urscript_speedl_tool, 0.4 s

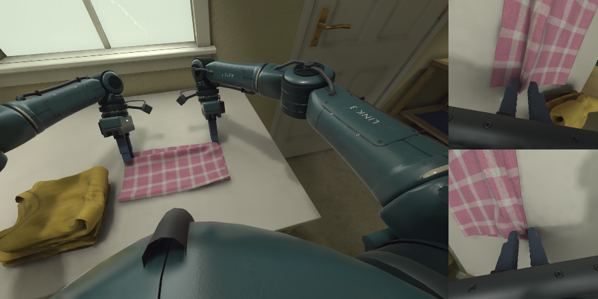R -34 407 417, 12 89 -44, -22 45 87, 16. L -289 403 327, 14 83 -54, 20 -56 -80, 16. Base. Head -14 48. Camera 1229, 0 75 66, 100 0 0

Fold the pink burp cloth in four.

speedl(in_tool([0.000, 0.045, -0.038, -0.20, 0.01, 0.01]), a=5) # right
rq_move(217) # right
speedl(in_tool([0.001, -0.067, -0.053, 0.18, 0.01, -0.02]), a=5) # left
rq_move(217) # left
set_base([0.000, 0.000, 0.000])
set_head([0.00, 0.00])
